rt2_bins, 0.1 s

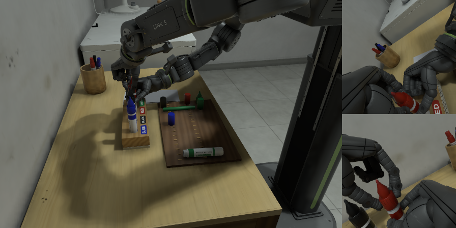R 571 21 829, 47 82 -33, 87 -49 1, 3, tips 15 28 104, 13 48 105, 6 38 52, -9 36 47, -19 35 43. L 570 18 870, 4 1 -100, -44 90 -1, 13, tips 12 -27 104, 20 -55 105, 5 -50 105, -8 -33 52, -17 -33 47. Base. Camera 555 682 1195, -13 -83 -54, -99 16 -1

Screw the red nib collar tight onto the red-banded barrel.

0 128 128 128 128 128 128 255 128 128 128 128 128 128 128 128 128 128 128 128 128 128 128 128 128 128 129 121 89 255 128 128 128 128 128 128 128 128 128 128 128 128 128 128 127 128 128 128
